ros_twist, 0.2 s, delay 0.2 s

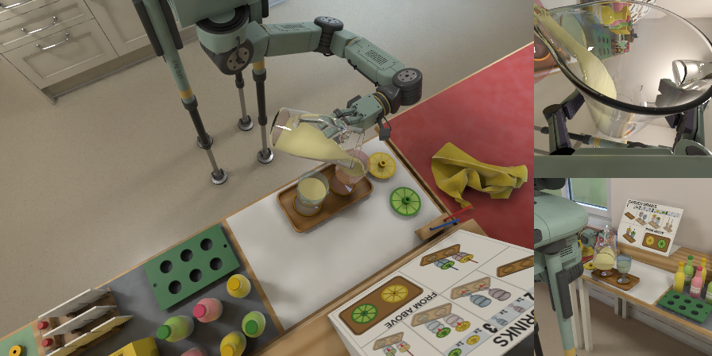R 565 110 232, 8 -98 -18, 3 -18 98, 107. Base. Camera 841 -172 905, -34 15 -93, 44 90 -1

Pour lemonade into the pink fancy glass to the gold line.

twist: {linear: {x: -0.007, y: -0.003, z: 0.007}, angular: {x: 0.06, y: -0.11, z: 0.00}}
gripper: {position: 0.090}
cmd_vel: {linear: {x: 0.000, y: 0.000}, angular: {z: 0.00}}
